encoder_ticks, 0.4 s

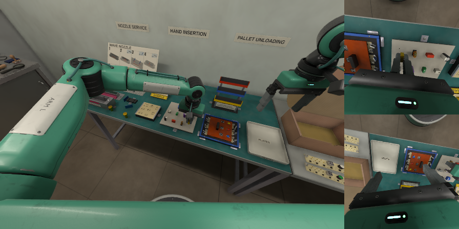R joints 113 73 -90 124 -72 104 -127, 429 -353 270, 0 0 -100, 0 100 0, 110. L joints 94 6 -104 90 94 -77 59, 538 -86 60, 0 0 -100, 40 91 0, 8. Torso joints 469. Camera 134 -1 559, 67 1 -74, 1 -100 0
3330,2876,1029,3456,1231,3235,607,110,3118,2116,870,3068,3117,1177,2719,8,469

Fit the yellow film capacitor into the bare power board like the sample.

3332,2875,1030,3454,1233,3238,607,110,3136,2199,878,3108,3127,1161,2487,6,467
